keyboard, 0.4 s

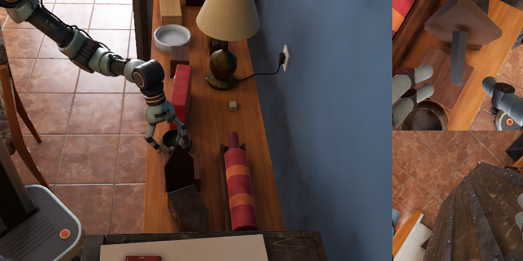R -411 910 325, 0 100 0, 68 0 74, 126, tips 0 -75 146, 12 74 147, -12 74 147. L -42 1000 822, 26 90 -34, -87 7 -48, 53, tips 0 36 145, 12 -35 147, -12 -34 146. Camera 2073, 3 75 66, 100 -4 0

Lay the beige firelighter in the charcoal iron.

L> d29 r44 w55 i1 q14 j1
